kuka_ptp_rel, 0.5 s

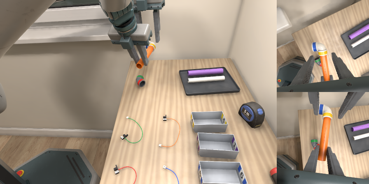R joints -42 138 38 126 88 -43 47, 582 -229 138, 38 15 -91, 48 -88 5, 24. L joints 101 -13 -85 49 94 -96 91, 674 -177 183, 6 -3 -100, 47 -88 5, 56. Torso joints 574. Camera 215 -707 488, 44 63 -64, 77 -63 -9

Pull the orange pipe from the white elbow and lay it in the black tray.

R: GRIP(0.0)
L: PTP_REL {A1 -2.46, A2 0.21, A3 -0.69, A4 0.66, A5 -1.17, A6 1.53, A7 0.23}
